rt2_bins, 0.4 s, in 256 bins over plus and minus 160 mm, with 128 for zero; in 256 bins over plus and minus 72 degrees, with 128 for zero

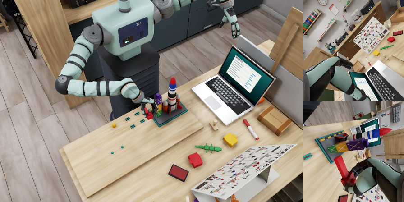R 487 -172 187, 45 -19 -87, 14 98 -14, 24, tips 12 17 104, 19 55 105, 3 55 105. L 438 339 440, 0 0 -100, -100 0 0, 81, tips 13 10 103, 18 -89 104, 3 -90 105. Base. Camera 1097 -550 1254, -51 32 -80, 56 83 -2

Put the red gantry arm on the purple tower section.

0 111 127 153 128 127 89 225 128 127 129 127 129 129 128 128 128 128 128 128 128 128 128 0 128 128 128 128 128 128 128 128 128 128 128 128
